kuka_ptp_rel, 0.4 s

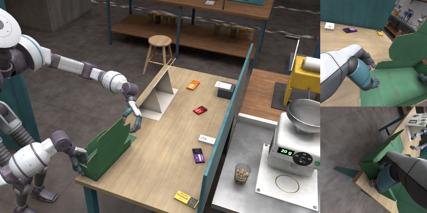R joints 56 41 -42 121 47 -80 -49, 625 -133 808, 44 -29 -85, -1 94 -33, 4, tips 23 46 153, 29 73 152, 6 67 152. L joints 51 51 -27 100 87 -55 28, 710 230 867, -20 -71 -67, -98 15 13, 42, tips 22 -27 153, 29 -89 154, 6 -90 154. Torso joints 441. Base. Camera 1396 -1086 2135, -27 75 -60, 93 36 3

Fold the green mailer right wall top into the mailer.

R: PTP_REL {A1 -6.23, A2 1.99, A3 6.74, A4 1.15, A5 4.08, A6 10.19, A7 3.36}
R: GRIP(0.0)
R: SET_thumb({thumb_x 1.1, thumb_y 8.0, thumb_z -4.8})
R: SET_index({index_x -0.2, index_y -4.8, index_z -2.5})
R: SET_middle({middle_x -0.1, middle_y -2.9, middle_z -1.8})
L: PTP_REL {A1 -0.14, A2 0.10, A3 0.10, A4 0.08, A5 0.12, A6 0.07, A7 -0.08}
L: GRIP(42.0)
